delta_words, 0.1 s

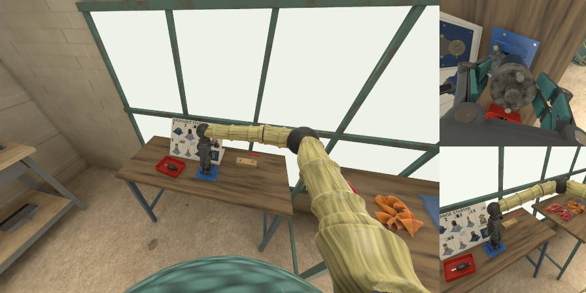R -88 691 677, 0 100 0, -23 0 -97, 78. Camera 827, 0 64 76, 100 0 0

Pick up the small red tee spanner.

R right 2 up 35 tipaway 0
